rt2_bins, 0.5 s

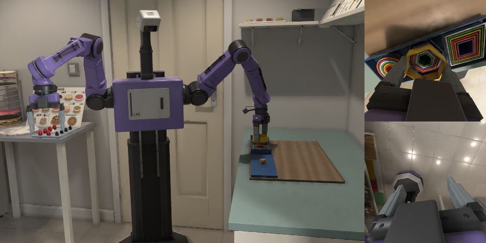R 521 -389 1064, 0 0 -100, 0 -100 0, 94. L 19 599 853, 0 0 -100, 67 -74 0, 79. Camera 1881 -90 1344, -97 14 -20, 14 99 -2

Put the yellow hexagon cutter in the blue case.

0 128 128 128 128 128 128 0 129 128 106 128 130 128 65
